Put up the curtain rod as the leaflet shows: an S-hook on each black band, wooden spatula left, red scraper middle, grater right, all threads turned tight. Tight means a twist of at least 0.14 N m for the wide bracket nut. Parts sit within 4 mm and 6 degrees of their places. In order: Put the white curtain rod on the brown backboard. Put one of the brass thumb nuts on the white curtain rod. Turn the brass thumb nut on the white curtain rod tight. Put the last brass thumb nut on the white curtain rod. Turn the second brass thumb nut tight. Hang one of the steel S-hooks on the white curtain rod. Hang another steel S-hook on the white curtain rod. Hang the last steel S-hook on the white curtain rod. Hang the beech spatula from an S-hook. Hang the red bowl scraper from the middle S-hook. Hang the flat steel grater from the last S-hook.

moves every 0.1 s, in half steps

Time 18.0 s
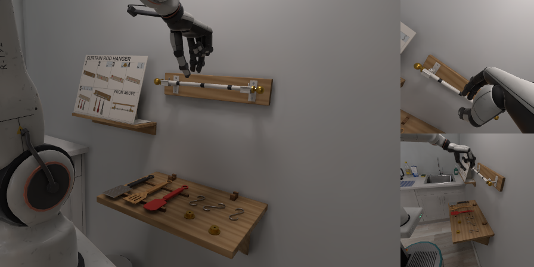C512 R492493476519593532549463579033t521539677i534594678m509593678r486557593l469555585e428455331

Rt500469503i497531503m498471466
Rt500457500i492544499m499470442
Rt501465497i493536495m501484447
Rt500476495i491520494m501500468
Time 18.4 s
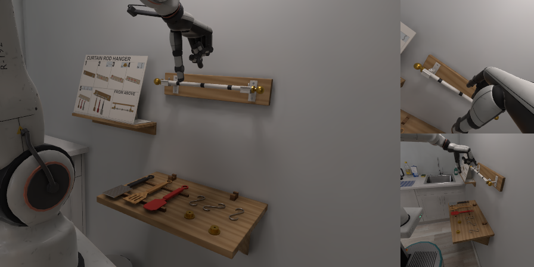C512 R492493477519593532549463579083t521496678i527641679m508560620r486557593l469555585e428455331

Rt500488497i495507497m501501486
Rm500501494
hold
Rm500500499
hold
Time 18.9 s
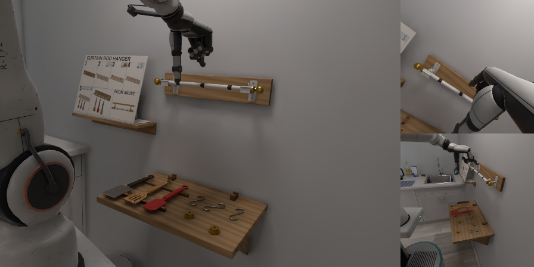C512 R492493477519593532549463579097t521484675i522644678m508562606r486557593l469555585e428455331

R499506491t500505501i499496500
R496516482t500511501i499490500
R496536473497498501500t500513501i500492500
R498560468493494502500t500513500i501494498
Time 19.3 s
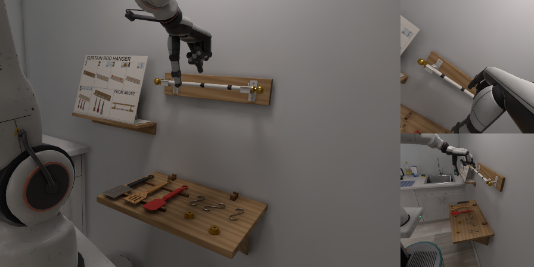C512 R492499472518593531548464580079t522497677i521633679m509562605r486557593l469555585e427455329

R501576466492492504500t500512500i500492499
R503582467492492504500t500513500i500489500
R506582470490492503500t500513500i500487500
R505584472490490503500t500512500i500488500
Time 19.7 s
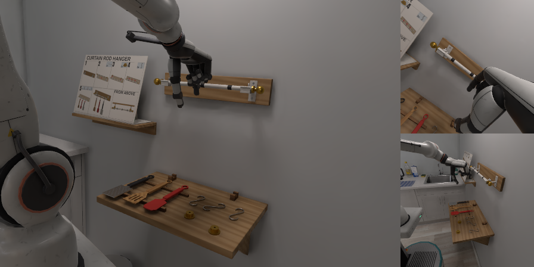C512 R492517466514595526543470585055t521514677i521618678m509562605r486557593l469555585e425456327

R507582475490492503500t500510500i500488500
R507584473490492503500t500510500i500488500
R508584475490492503500t500509500i500488500
R508584475492492504500t500509500i500495500
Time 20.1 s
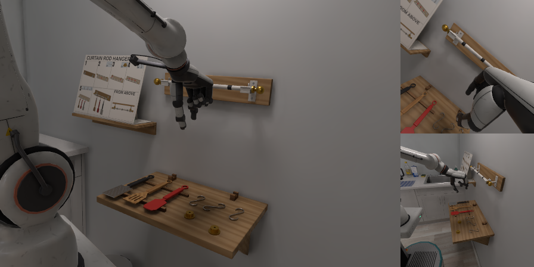C512 R493535460511597521538477589035t521526677i522603678m509562605r486557593l469555585e424455329

R508582477492492504500t500502500i500499500
R508582477490492503500t500506499i500491499m500500499r500501499l501501499
R508584477490492503500t500501500i500498500m500500501r500500501l501500500
R510584478492492504500t500504500i500496500m500501500r500500501
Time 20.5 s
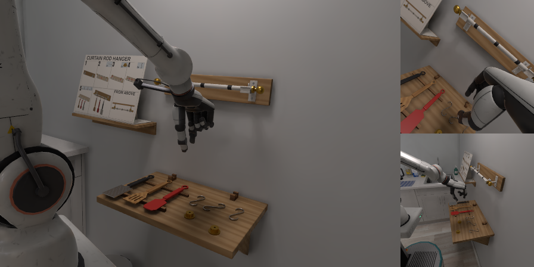C512 R495554455507599515533484593028t521531676i522600678m509561605r486557593l470555585e427454335

R509586480492490504500t501516497i501486497m500500497r500500497l500500497
R509584480493492502500t500501500i500498500m500501500r499500500l500500499
R509584480491492501500i499505501m500500502l500500501
R508584482490492503500r500500502
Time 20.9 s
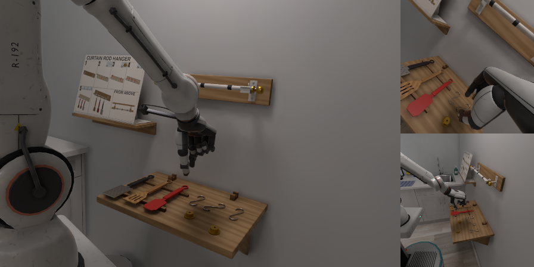C512 R497573450504600508527491596025t521534676i522598678m509562605r486557593l470555584e434453344

R508584484492492504500
R510586484493492502500
R509586486493492502500
R508584490493492502500
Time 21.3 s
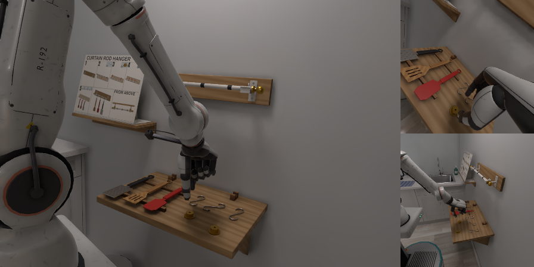C512 R498592447501600502521497598027t521532676i522600678m509562606r486557594l470555585e444455356

R507574492493492502500
R506556496
R504530499
R501510498501500498500
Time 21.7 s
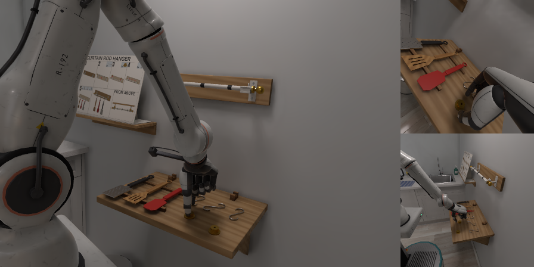C512 R499603447500600500518500598027t521532676i522600678m509562606r486557594l470555585e453458365

hold
hold
hold
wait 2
R498498499
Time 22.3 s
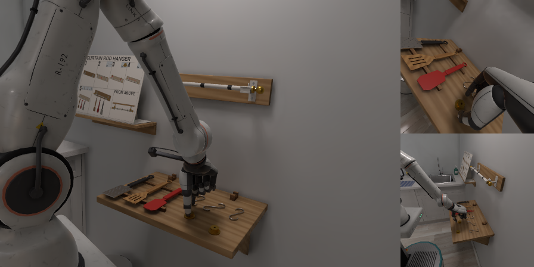C512 R499602447501600500518500598027t521532676i522600678m509562606r486557594l470555585e453458365

R497498501
hold
hold
hold
R501502498
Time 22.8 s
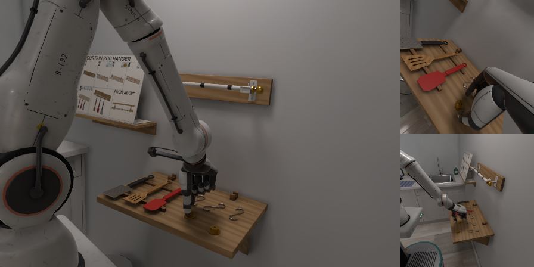C512 R499602447501600500518500598027t521532676i522600678m509562606r486557594l470555585e453458365

R501506498
R501508498
R500508500
R500508500
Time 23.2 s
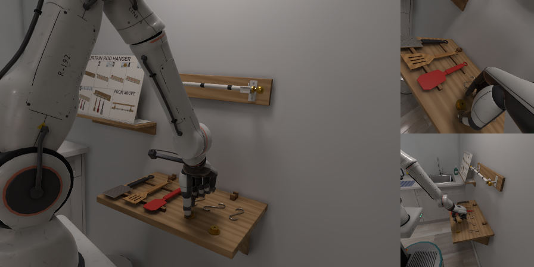C512 R499604447501600500518500598027t521532676i522600678m509562606r486557594l470555585e454458366

R500508500
R501508498
R501508498
R501508498
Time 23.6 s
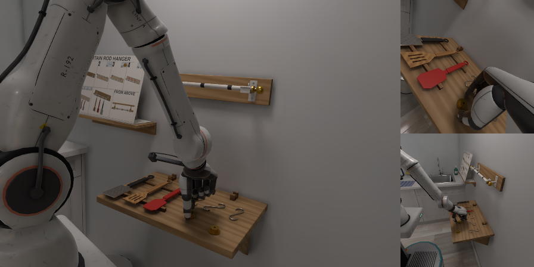C512 R499607447501600500518500598027t521532676i522600678m509562606r486557594l470555585e455459368

R501508498
R499508497
R499510497
R498510499
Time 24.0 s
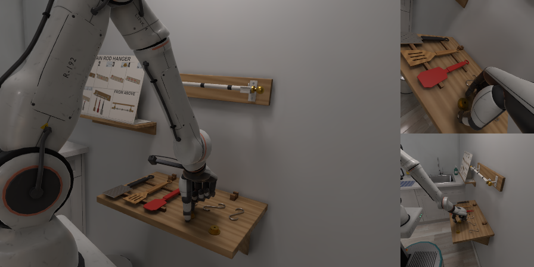C512 R499608447501600500518500598027t521532676i522599678m509562606r486557594l470555585e457460369

R499498497i500501500
hold
Ri500501500
hold
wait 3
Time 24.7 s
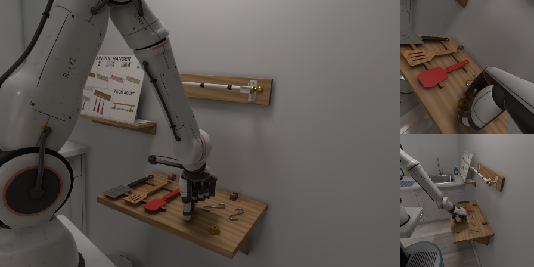C512 R499608447501600500518500598028t521532676i522600678m509562606r486557594l470555585e456460369

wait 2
R500498500t500505500i499495500
R502498501
Ri500494500
Rt500503500i500494500
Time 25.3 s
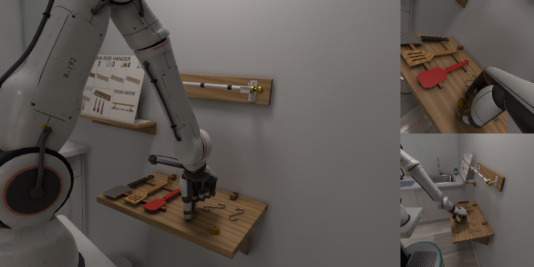C512 R499608447501600500518500598020t521537676i521595678m509562606r486557594l470555585e457460369

R499498497500498500500t500503501i500494500
Rt500503500i500494499
Rt500504500i501493500
Rt500506500
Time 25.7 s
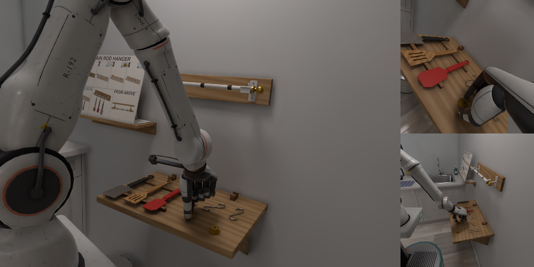C512 R499608447501600500518500598012t522541677i522587678m509562606r486557594l470555585e457460369

Ri501495500
Rt500501499i500497499
R501500498t500506498i500492498m500500498r500500498l500500498
Rt501512497i502487496m500499495r500500496l501500496
Rt501515496i502485495r500500496l501501496
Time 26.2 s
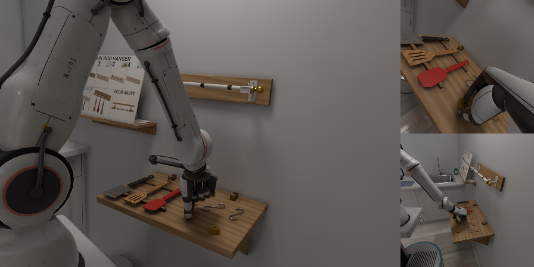C512 R499608447501600500518500598009t522542677i522585678m509562602r486557591l470555582e457460369

Rt501515496m500500495r500500496l501501496
Rt501516496i502485496m500500495r500500496l501501496
Rr500501496
Rm500500496r500501496l500501497
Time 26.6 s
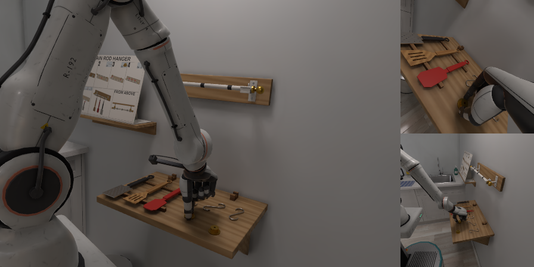C512 R499608447501600500518500598009t521543677i522584679m509562597r486557586l470557577e457460369

Rm500500496r499501496l500501497
R499496497
R499480496m500500496r499501497l500501497
R501460496500502500500
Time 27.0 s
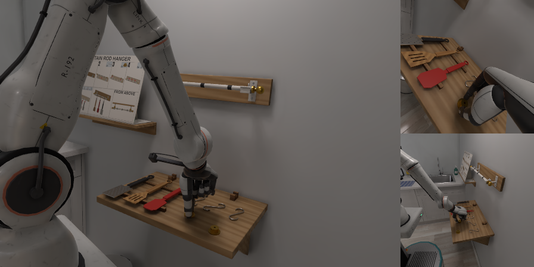C512 R499607447501600500518500598009t521543677i522584679m509562593r486558582l469558574e456459368

R503434492m500501497r500502498l500501498
R504414489499502502500
R509398486497504501500m500502498r500502499
R513394487497504501500
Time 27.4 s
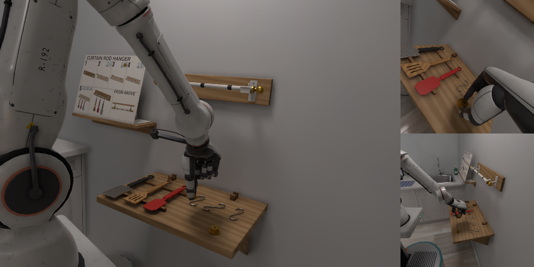C512 R501587445501600500520500598010t521543677i522584679m509564590r486560580l469559572e446455357

R518390491497504501500
R520392492497504501500
R521392495497504501500
R524390498497504501500
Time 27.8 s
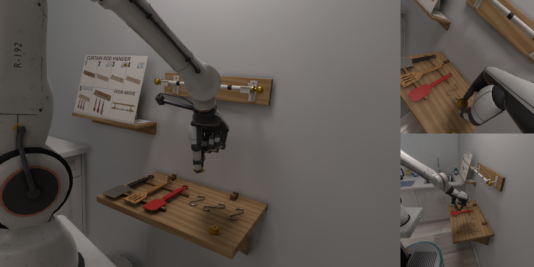C512 R505563444501600500523500597010t521543677i522584679m509564589r486560580l469559572e436453347

R527394503497504501500
R529392508500504500500
R530394510500504500500
R531396513497504501500
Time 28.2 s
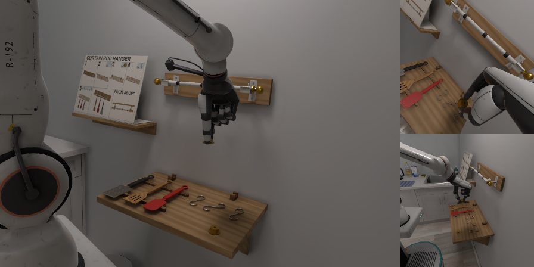C512 R511540447501600500526500597010t521543677i522584679m509564589r486560580l469559572e433453344

R535396516497504501500
R537400521500504500500
R540402526500504500500
R542402531500504500500
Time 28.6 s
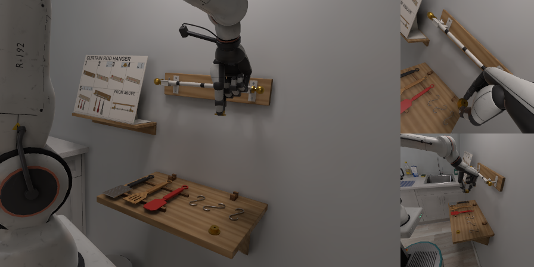C512 R520519452500600499529501596010t521543677i522584679m509564589r486560580l469559572e437454348

R545408536500504500500
R547412542500504500500
R551418549500504500500
R553426554500504500500
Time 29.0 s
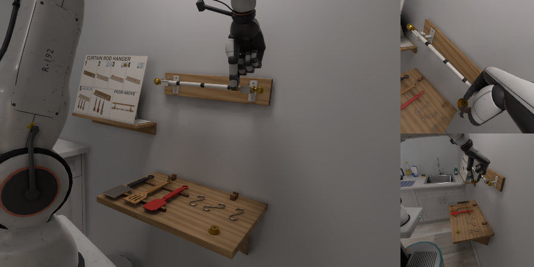C512 R530501462500600499532501595010t521543677i522584679m509564589r486560580l469559572e449456358

R553442561
R552460564503504499500
R546478558
R534492548
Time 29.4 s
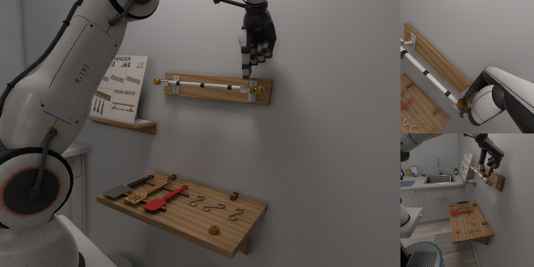C512 R541493476500600499534501594010t521543677i522584679m509564589r486560580l469559572e464464374

R521500532
R508500513
hold
hold
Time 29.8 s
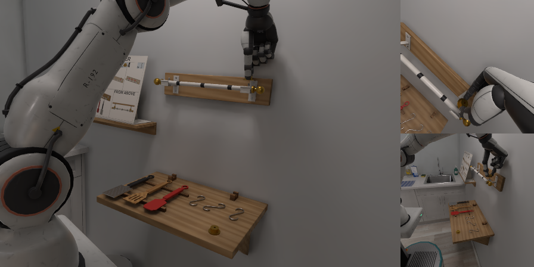C512 R543494479500600499534501594010t521543677i522584679m509564589r486560580l469559572e468467378

hold
R501502498
R503504499
R503504499
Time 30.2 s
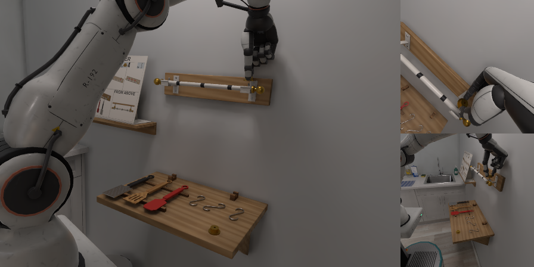C512 R543494479500600499534500594010t521543677i522584679m509564589r486560580l469559572e468467378

R503506499
R501506498
R501506498
R499504497
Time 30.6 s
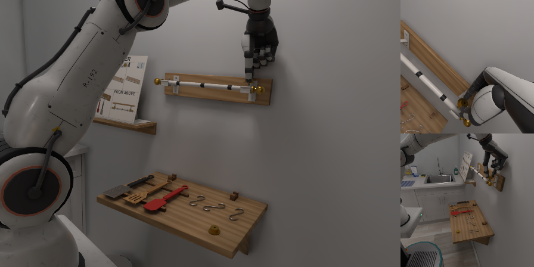C512 R544496479500600499534501594010t521543677i522584679m509564589r486560580l469559572e468467378

R499506497
R499506497
R499506497
R499506497
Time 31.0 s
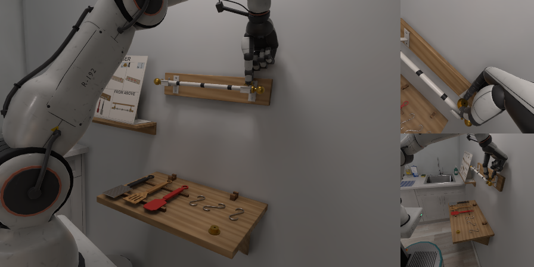C512 R544498479500600500534500594010t521542677i522584679m509564589r486560580l469559572e467467377

R499506497
R499506497
R499498497
hold
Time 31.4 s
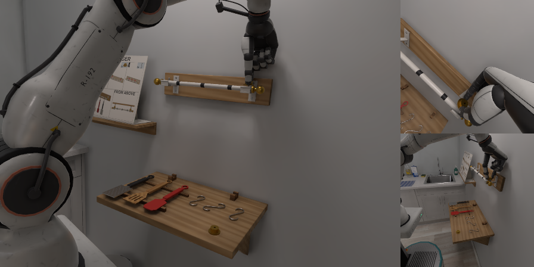C512 R544498479500600500534500594010t521542677i522584679m509564589r486560580l469559572e467466377

hold
R499498497
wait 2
Rt501508498i502492498m500500502r500500501l500500501
Rt500496500i500504500m500500503r500499503l500499502
Rt498496500i502505500m500499504r500499504l501499503
Rt492498500i507502500m500499504l501499503
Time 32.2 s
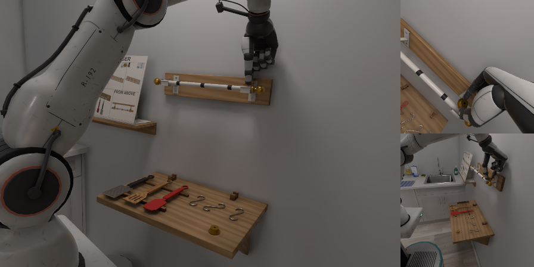C512 R544498479500600500534500594015t520539677i524588679m509564593r486559583l469558575e467466377

Rt485503500i513497500r500500503
Rt484508500i515492500m500500502l500500502
Rt490509500i510492500m500500502r500499502
Rt500510500i501491499l501500502
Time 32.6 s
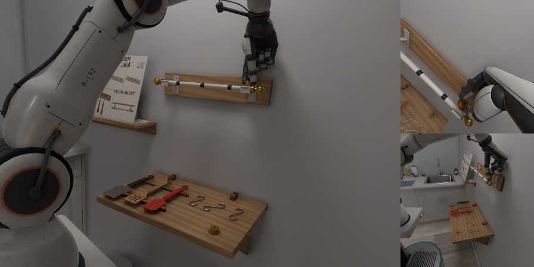C512 R544498479500600500534500594003t503547677i541580679m509563596r486559586l469558577e467466377

Rt508513499i494487497m500500502r500500501
Rt512514498i492485495r500500501
Rt513509499i494489496r500500501
Rt513508499i494490496
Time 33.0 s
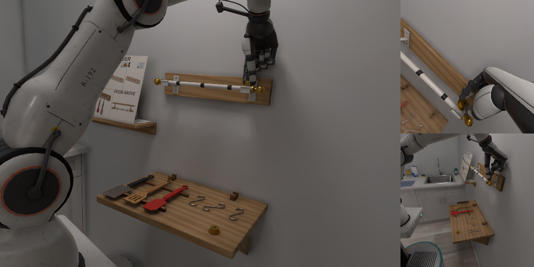C512 R544498479500600500534500594000t507549677i537577679m509563598r486558587l470558579e467466377

Rt514509498i494489495r500500501
Rt513510497i493489494m500500501l500500501
Rt513511496i493488494
Rt513513496i493488494
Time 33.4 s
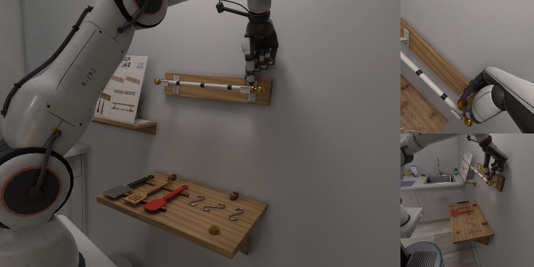C512 R544498479500600500534500594006t514545677i530581679m509563599r486558588l469558580e467466377

Rt513514496i495487495
Ri496486495
Rt509516495
Rt502498499i497502500
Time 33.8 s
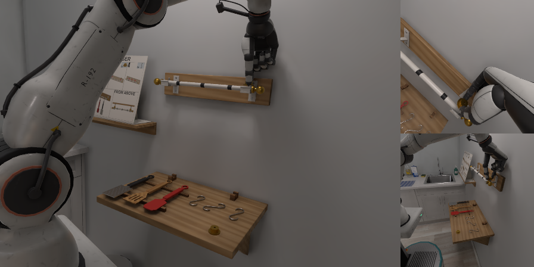C512 R544498479500600500534500594009t521543677i522583679m509563599r486558588l469558580e467466377

Rt501495499i500505500
Rt500495500i501505500
Rt495497500i505503500
Rt488502500i511499500
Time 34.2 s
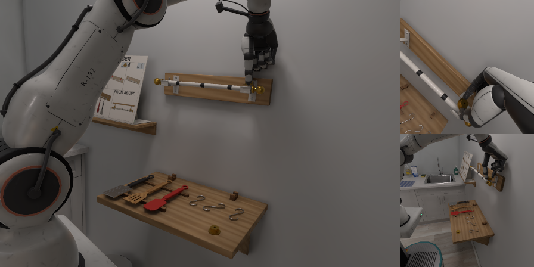C512 R543498479500600500534500594016t518538677i526588679m509563599r486558588l469558580e467466377

Rt484507500i515494500
Rt486509500i512492500
Rt495510500i504491499
Rt505512499i496488497r500500501
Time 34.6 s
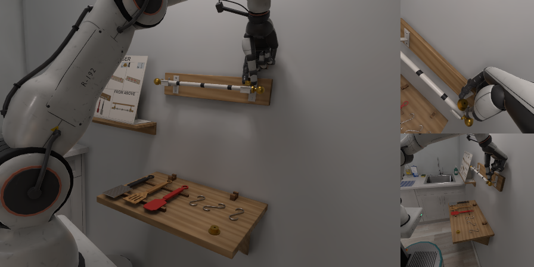C512 R543498479500600500534500594000t503549677i539578678m509563599r486558588l469558580e467466377

Rt512514499i493485496
Rt514508500i494489497
Rt513508499
Rt513508498i494490495
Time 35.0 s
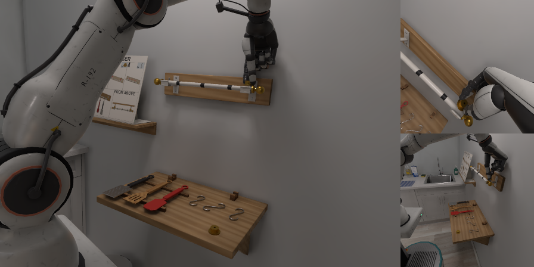C512 R544498479500600500534500594000t507549677i536577679m509563599r486558589l469558580e467466377

Rt514509498i494490495
Rt514510497i493490495
Rt515511497i493489495
Rt515513496i494488495
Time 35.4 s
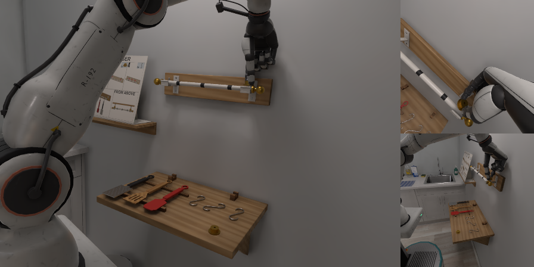C512 R544498479500600500534500594006t512544677i529581679m509563599r486558589l469558580e467466377

Rt514515496i495486495
Rt513516495
Rt505499500i496501500
Rt503497500i499503500
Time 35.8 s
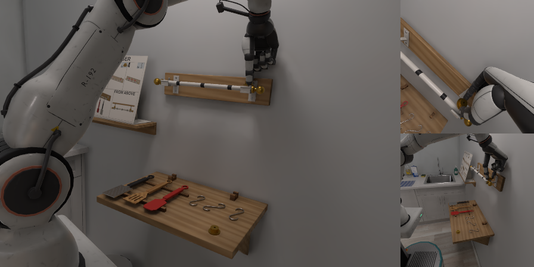C512 R544498479500600500534500594010t520542677i522584679m509563599r486558589l469558580e467466377

Rt501495499i500505499
Rt498497499i503503499
Rt491500500i509501500
Rt485505500i514496500
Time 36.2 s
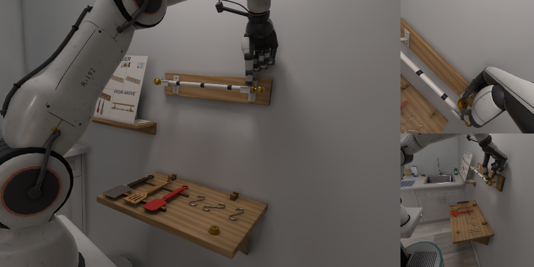C512 R543498479500600500534500594015t514539677i529587679m509563599r486558589l469558580e467466377

Rt484509500i514492500
Rt491509500i508491500
Rt502511500i500490499
Rt510513499i493486496
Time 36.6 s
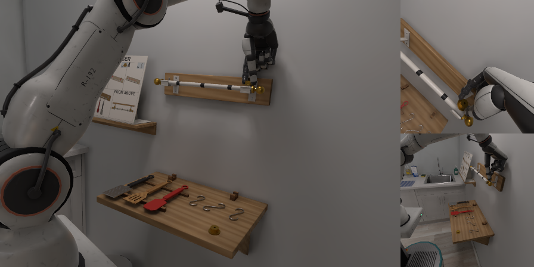C512 R544498479500600500534500594000t505550677i539576678m509563599r486558589l469558580e467466377

Rt512514498i492485495
Rt513508499i494489496
Rt513508499i494490496
Rt514509498i494490495
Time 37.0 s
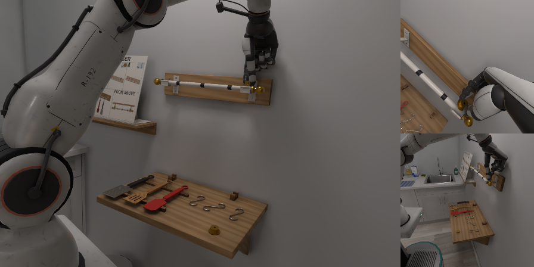C512 R544498479500600500534500594001t509548677i535578679m509563599r486558589l469558580e467466377

Rt513510497i493489495
Rt513511496i493488494
Rt513513496i493487495
Rt512514495
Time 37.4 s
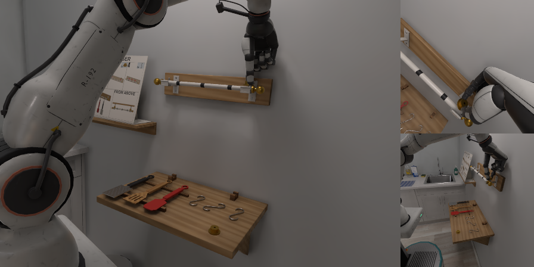C512 R544498479500600500534500594007t516544677i527582679m509563599r486558589l469558580e467466377

Rt511516496i497486495
Rt510516495
Rt503498500i498503500
Rt501495500i500506500
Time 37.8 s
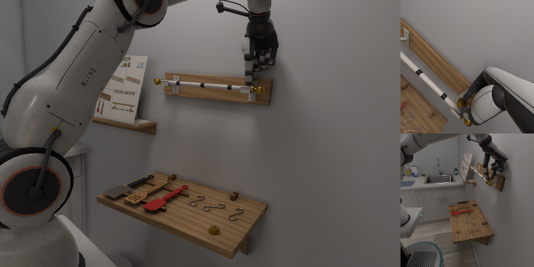C512 R544498479500600500534500594011t521541677i523584679m509563599r486558589l469558580e467466377

Rt499495500
Rt493498500i506502500
Rt487503500i512498500
Rt484508500i515493500
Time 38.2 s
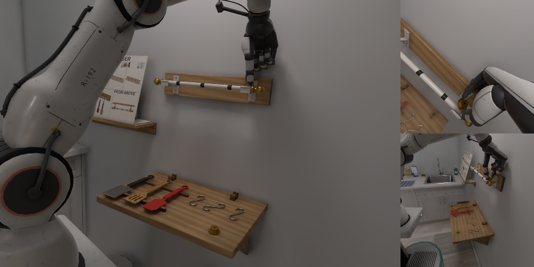C512 R543498479500600500534500594013t511540677i533586679m509563599r486558589l469558580e467466377

Rt488509500i511491500
Rt497510499i503491498
Rt507512499i495488497
Rt512514498i492485495
